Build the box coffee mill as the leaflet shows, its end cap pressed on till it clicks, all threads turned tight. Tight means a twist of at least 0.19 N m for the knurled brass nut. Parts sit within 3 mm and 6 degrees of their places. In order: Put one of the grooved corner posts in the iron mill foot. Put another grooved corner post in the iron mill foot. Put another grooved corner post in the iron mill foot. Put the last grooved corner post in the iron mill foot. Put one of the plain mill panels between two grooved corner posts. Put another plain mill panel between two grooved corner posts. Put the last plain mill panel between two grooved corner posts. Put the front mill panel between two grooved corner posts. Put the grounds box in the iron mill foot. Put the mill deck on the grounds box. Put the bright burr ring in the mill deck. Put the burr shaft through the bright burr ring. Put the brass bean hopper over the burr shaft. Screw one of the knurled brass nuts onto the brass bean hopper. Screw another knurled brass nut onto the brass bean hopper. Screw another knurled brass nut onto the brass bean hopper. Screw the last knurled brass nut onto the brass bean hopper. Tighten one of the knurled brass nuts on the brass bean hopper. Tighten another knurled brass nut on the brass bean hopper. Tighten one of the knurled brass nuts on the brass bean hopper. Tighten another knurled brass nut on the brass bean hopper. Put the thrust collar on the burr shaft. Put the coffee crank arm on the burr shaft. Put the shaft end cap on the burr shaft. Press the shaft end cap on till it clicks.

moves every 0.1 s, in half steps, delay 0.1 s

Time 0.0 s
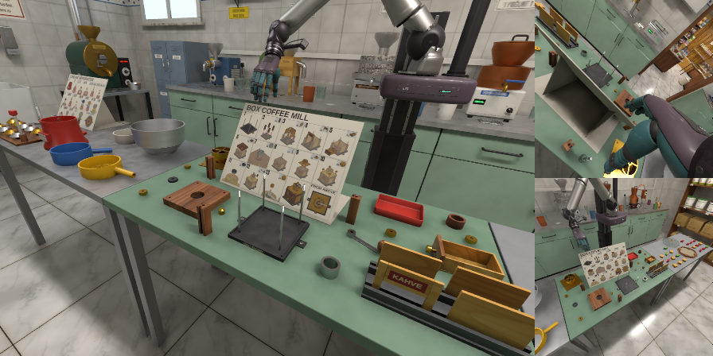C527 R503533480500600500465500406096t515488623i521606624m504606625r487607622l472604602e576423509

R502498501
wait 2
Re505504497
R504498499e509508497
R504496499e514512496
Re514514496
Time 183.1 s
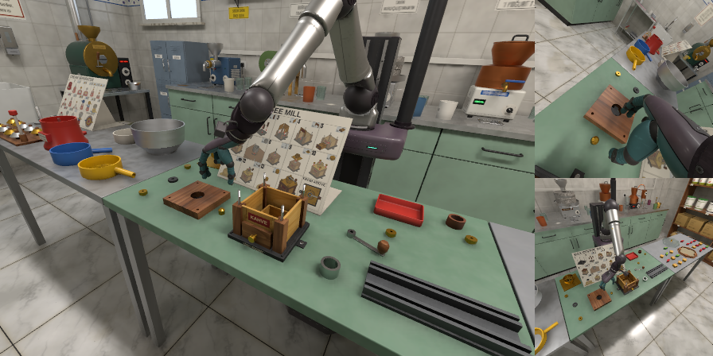C527 R465581407501600500412501547068t515505624i524589626m506589625r490540566l479539560e539468439

R461560523
R486540510
hold
hold
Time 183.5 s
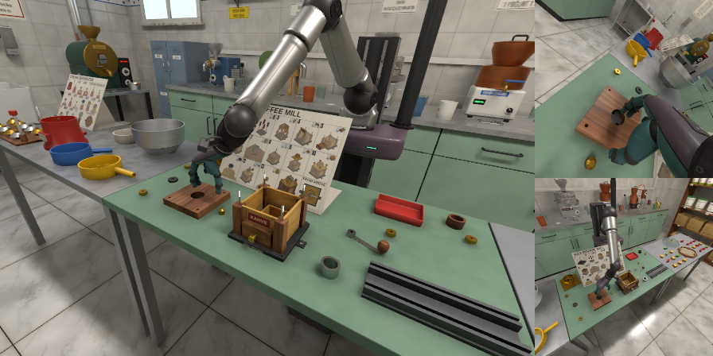C527 R460589410500600500413500550068t515505624i524589626m506589625r490540566l479539560e533474437

R502500501
hold
hold
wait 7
R502512501
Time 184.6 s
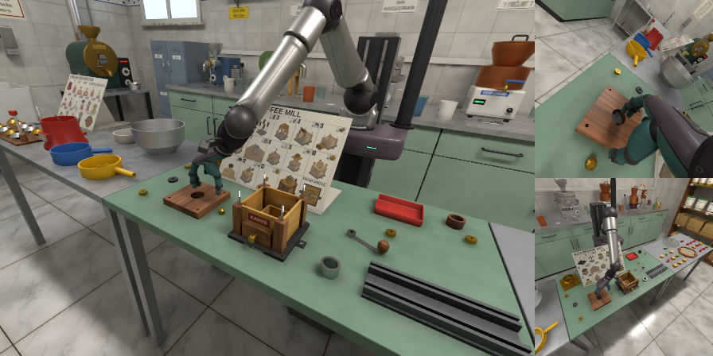C527 R460589410500600500413500550068t515505624i524589626m506589625r490540566l479539560e534474437

R502528501
R502540501
R501544503
R501540503
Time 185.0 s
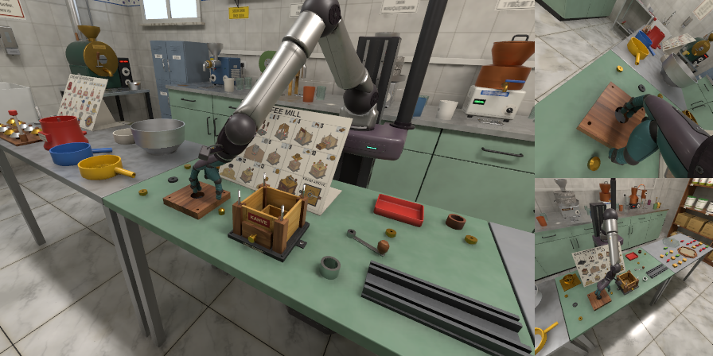C527 R460595410500600500413500550068t515505624i524589626m506589625r490540566l479539560e532477435

R501536503
R502524501
hold
hold
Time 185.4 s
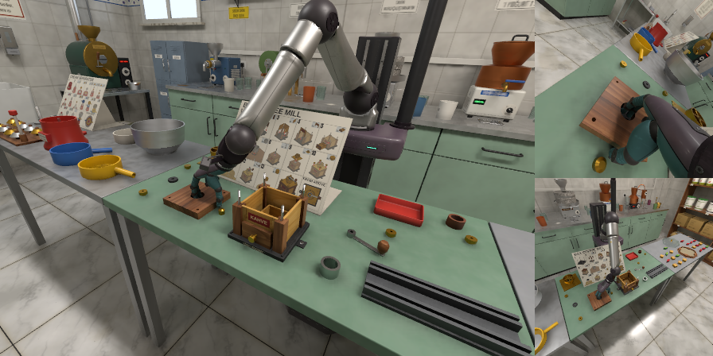C527 R460600410500600500413500550068t515505624i524589626m506589625r490540566l479539560e531481432

hold
Rt500505500i500496500m500495500
hold
Rt500505500i500496500m500495500
Rt500505500i500496500m500495500
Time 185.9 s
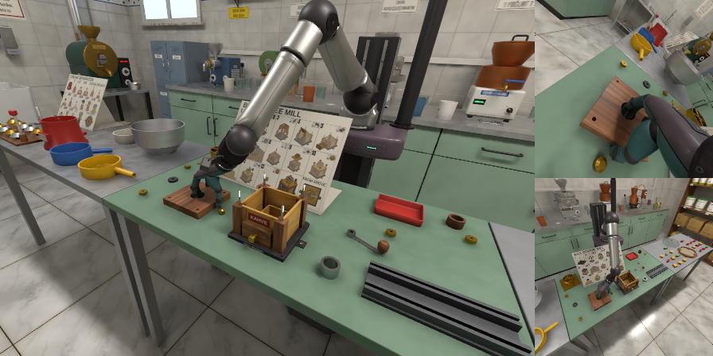C527 R460600410500600500413500550060t515510624i524585626m506584625r490540566l479539560e531481432

Rt500504500i500495500m500495500
Rt500504500m500495500
Rt500499500i500495500m500495500
Ri500495500m500495500
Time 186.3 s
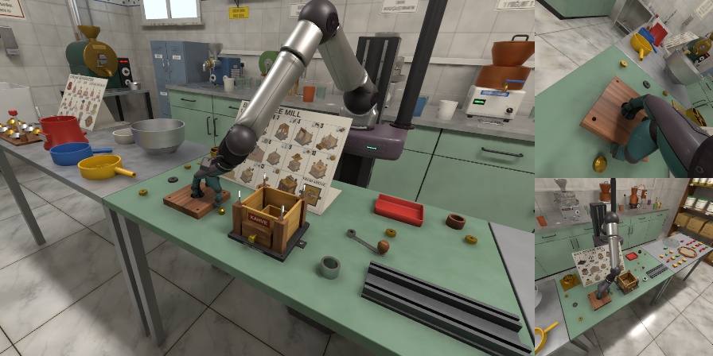C527 R460600410500600500413500550052t515513624i524580626m506578625r490540566l479539560e531481432

Ri500495500m500495500
Ri500494500m500495500
Ri500494500m500501500
Ri500494500
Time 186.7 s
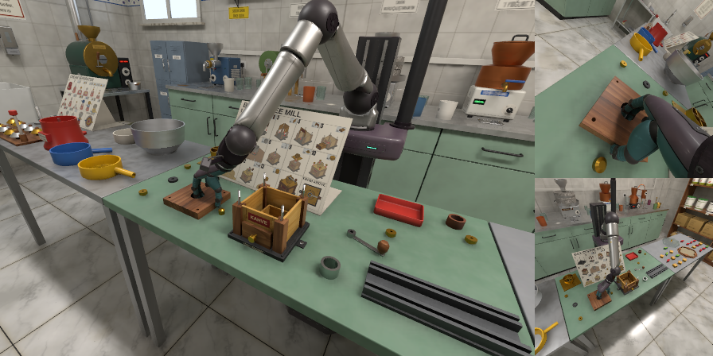C527 R460600410500600500413500550049t515511624i524574626m506575625r490540566l479539560e531481432

Rt501508500i499497499m500497499
Rt502524497i498490498m500488497r500501498l500501498
Rt503538491i498483495m499482494r500500497l500500497
Rt504541488i498480494m499482493l501500497
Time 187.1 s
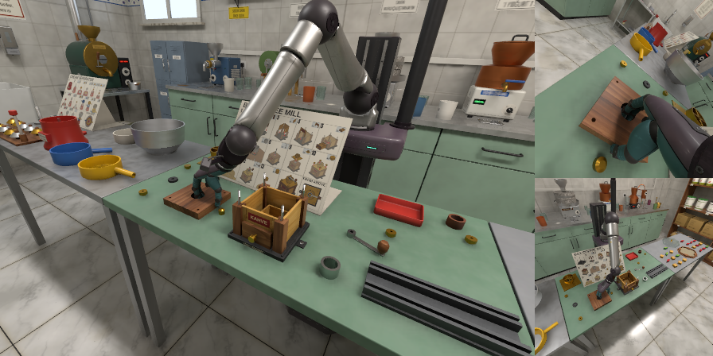C527 R460600410500600500413500550045t515513624i524573625m506573625r490541564l479539558e531481432

Rt504541488i498478494m499480494r500500497l501500497
Rr500500497
Rl500500498
Rr500500497l500500498
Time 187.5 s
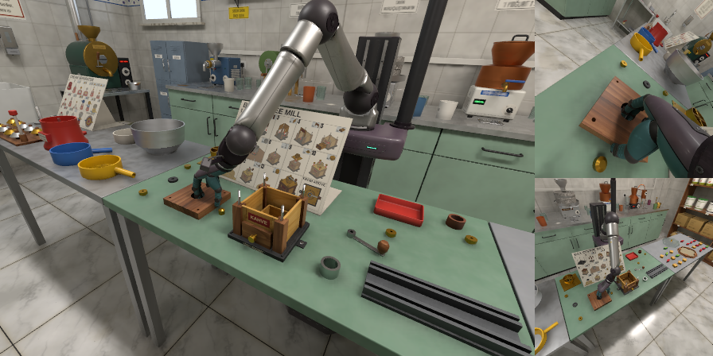C527 R460600410500600500413500550044t515514625i524573625m506573625r490540560l479539555e531481432

hold
Rm499481493r500501497l500501498
Rl501499500
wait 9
R502478501
R504454499
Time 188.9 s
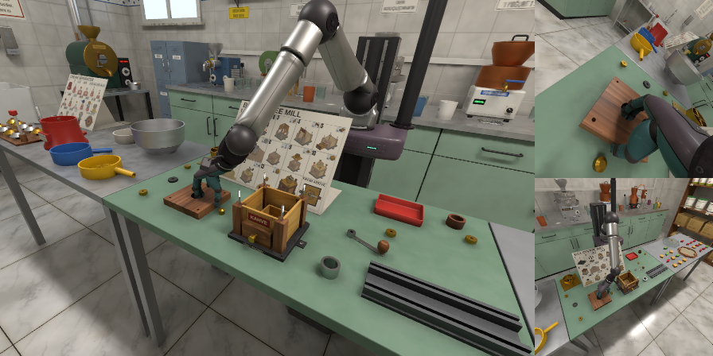C527 R460600410500600500413500550044t515514625i524573625m506573625r491541558l479538554e531480433

R513426494e519454527
R527412488e531446529
R548400475e543438529
R567394469
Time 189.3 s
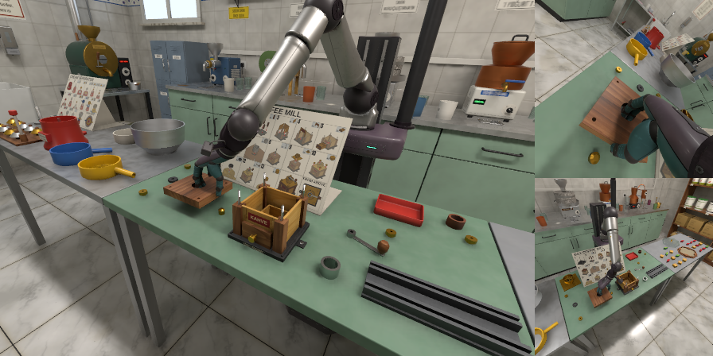C527 R464586408500600500413500550044t515514625i524573625m506573625r491541558l479538554e536471437

R580392459
R589396459
R599406454
R604416449
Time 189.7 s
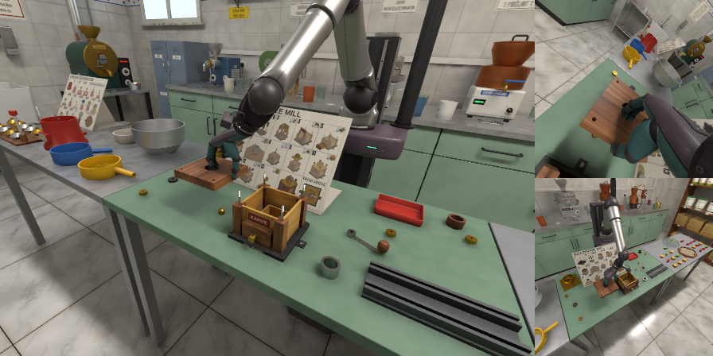C527 R478568400500600500413500550044t515514625i524573625m506573625r491541558l479538554e548460442

R611430443e555470511
R613444435
R615458430
R614472425
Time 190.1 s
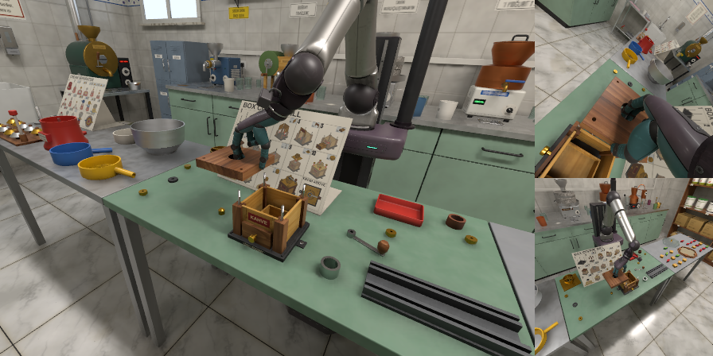C527 R498558390500600500413500550044t515514625i524573625m506573625r491541558l479538554e558456443

R608490423
R598510429
R568530450
R538540474e496522465
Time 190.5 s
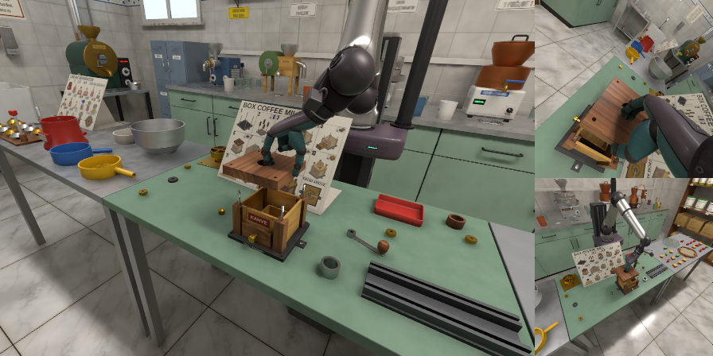C527 R515559377500600500413500550044t515514625i524573625m506573625r491541558l479538554e563458436

R513532492
hold
hold
hold
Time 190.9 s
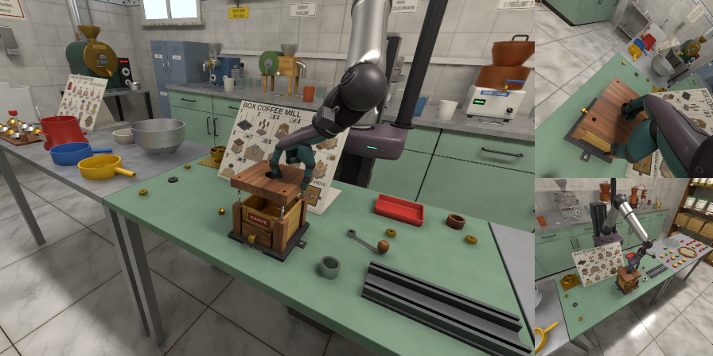C527 R517563375500600500413500550044t515514625i524573625m506573625r491541558l479538554e562460434

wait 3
R499504504502500501500
R499510504504500501500
R499514504504498501500
R499514504
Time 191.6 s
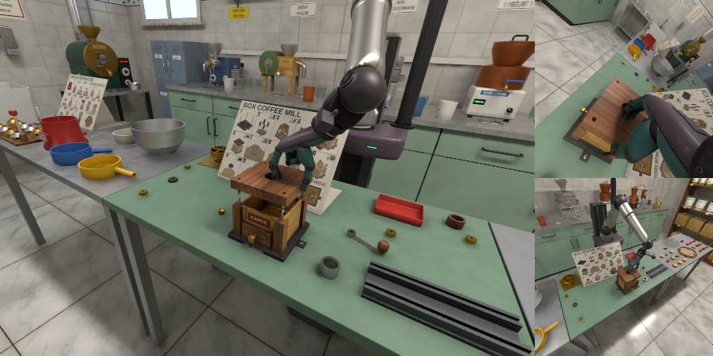C527 R517565376500600502413499549044t515514625i524573625m506573625r491541558l479538554e561461432

R499514504
R499512504
R499508502
hold
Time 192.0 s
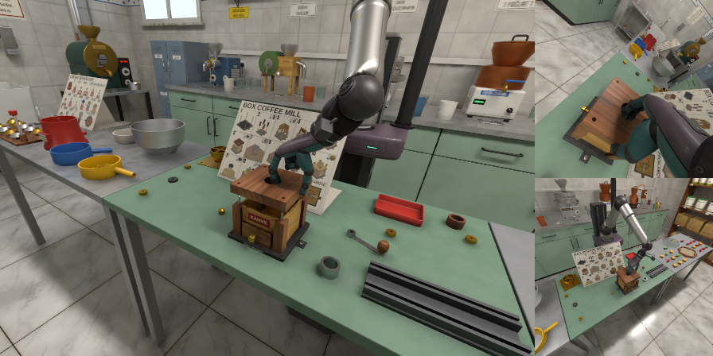C527 R516567376500600502413499549044t515514625i524573625m506573625r491541558l479538554e561462431

hold
hold
R499514502
R499530502
R499538502
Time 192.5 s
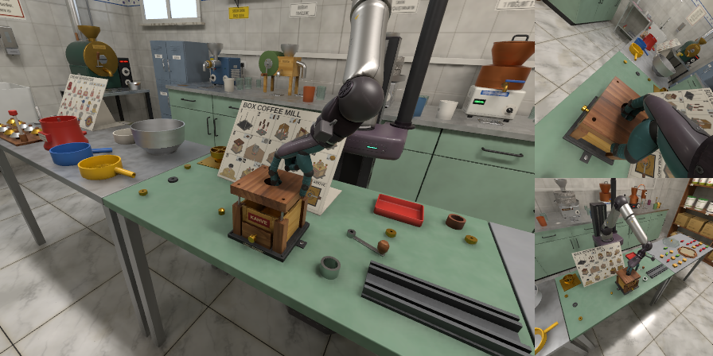C527 R516569376500600502413499549044t515514625i524573625m506573625r491541558l479538554e561463430

R499532502
R501522503
R499516502
hold
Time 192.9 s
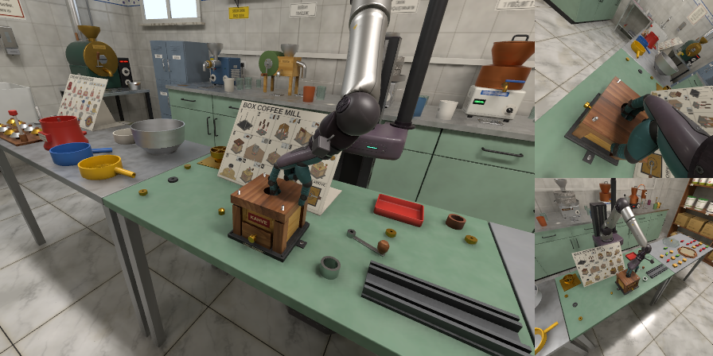C527 R517575376500600502413499549044t515514625i524573625m506573625r491541558l479538554e560465427

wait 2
R499500502t503531493i498484496m500485495l500500501
Rt501511499i499494499m500495499l500500501
Rt500499500i500501500m500501500l501500500
Rt500497500i500503500m500503500l500500499
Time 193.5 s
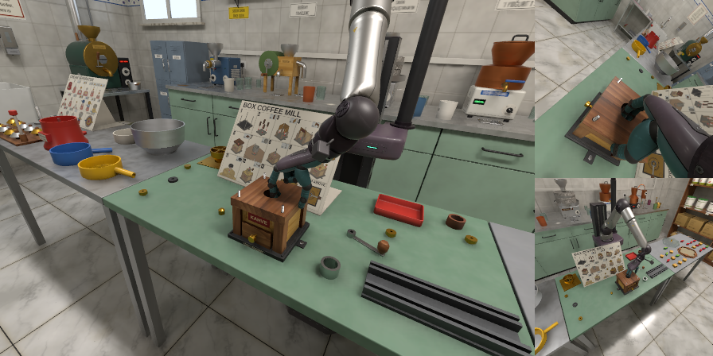C527 R516576376500600502413499549047t515512625i523574626m506574625r490541558l479538554e560465427

Rt500496500i500505500m500505500
Rt500490499i500515499m500515499r500500503l500500503
Rt500493500i500512500m500513500r500500504
R501498504t500497500m500508500r500499503
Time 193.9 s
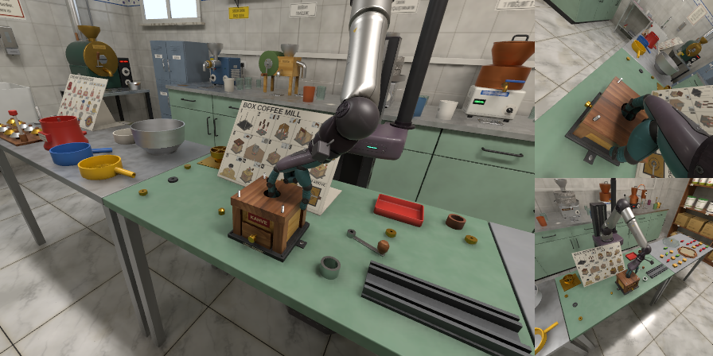C527 R516576375500600502413499549067t515504624i524586625m506586625r491541560l479538556e560465427

Rr500500502l500500502
Rt500502500i500499500r500500502
Rt500502500i500499500l500500502
Rr499500502
Rr499500502
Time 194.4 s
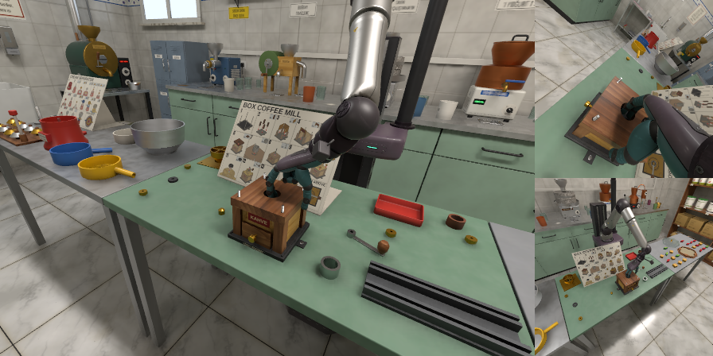C527 R517576376500600502413499549067t515506624i524587625m506588625r490540564l479538559e560465427

Rl500501501
R499496502r500500502
R499478502
R499456502
R499442502
R499442504
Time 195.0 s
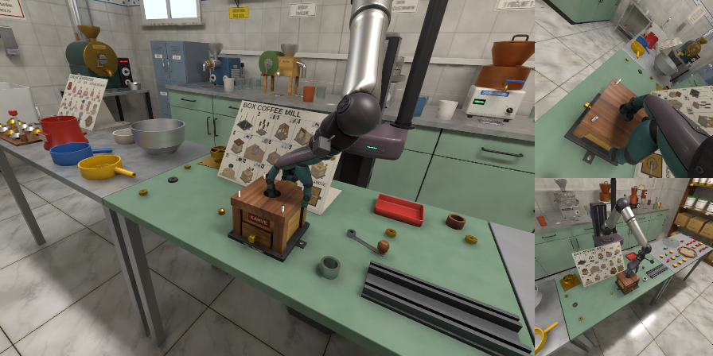C527 R517572376500600502413499549067t515506624i524587625m506587625r490540566l478539559e561463430

R499462502
R499480502
hold
hold
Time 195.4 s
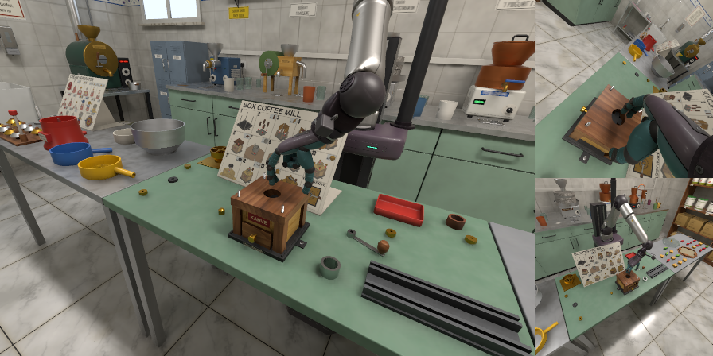C527 R517565376500600502413499549067t515506624i524587625m506587625r490540566l478539559e562461432

hold
R518494485t500505500i500495500m501495500e497506495
R538490466500498500500
R568498440500494500500
R585514424498490499500t501508500i500497500m500496500
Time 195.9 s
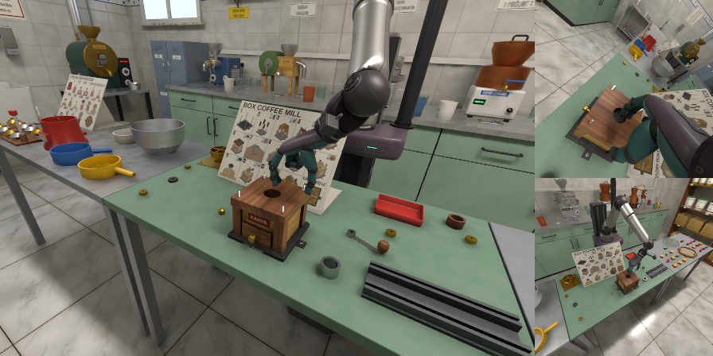C527 R520564372500600502412499548058t515510624i524583625m507583625r490540566l478539559e563462430

R589544411498486499500t501500500i500499500m500499500
R579570410498486499500t500499500
R562594419498486499500t500497500i500501500
R544604434498486499500e508578429
